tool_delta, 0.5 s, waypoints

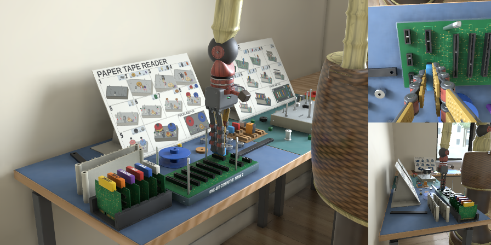R 102 469 1188, 0 100 1, -69 0 -73, 11. Base. Camera 538, 0 32 95, 100 1 0

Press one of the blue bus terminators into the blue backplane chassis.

R501500521500500500489 B500500500
